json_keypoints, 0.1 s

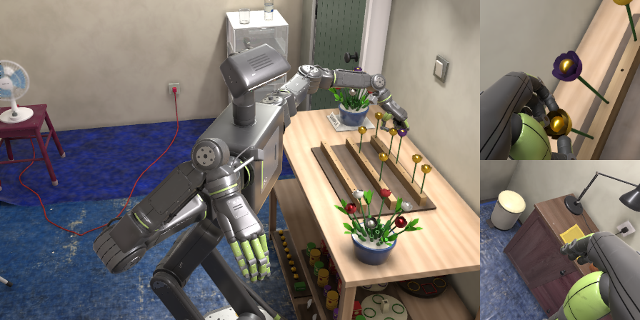R 199 -459 434, -1 -1 -100, 82 -57 0, 96, tips 15 -12 123, 21 106 124, 4 106 125, -13 107 122, -28 104 102. L 399 690 152, -1 0 -100, -100 9 1, 19, tips 17 -22 106, 17 -69 108, 6 -44 74, -10 -40 66, -21 -39 60. Base. Camera 472 -1177 1149, -31 79 -53, 93 36 -2
{"right": {"points": [200.0, -458.0, 554.1, 151.4, -425.9, 434.2, 247.1, -491.5, 434.0], "thumb": [15.0, -12.0, 123.1], "index": [21.1, 105.7, 124.2], "middle": [4.0, 106.3, 125.3], "ring": [-12.5, 106.7, 121.6], "little": [-28.1, 104.4, 102.2]}, "left": {"points": [400.6, 689.5, 272.1, 379.6, 691.2, 152.4, 418.5, 687.8, 151.9], "thumb": [16.8, -22.3, 106.3], "index": [17.1, -68.8, 108.1], "middle": [5.7, -43.8, 74.3], "ring": [-9.5, -39.8, 66.0], "little": [-20.9, -38.7, 59.7]}, "base": [0.0, 0.0, 0.000]}

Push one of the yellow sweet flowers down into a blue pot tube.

{"right": {"points": [200.1, -457.9, 554.1, 151.4, -425.7, 434.3, 247.1, -491.3, 434.0], "thumb": [14.9, -12.0, 123.1]}, "left": {"points": [400.6, 689.7, 271.9, 381.4, 691.2, 152.2, 416.8, 688.1, 151.7], "thumb": [16.8, -24.6, 105.8], "index": [18.0, -65.8, 107.1], "middle": [6.6, -43.8, 71.8], "ring": [-9.5, -40.3, 63.5], "little": [-20.9, -39.2, 57.3]}}
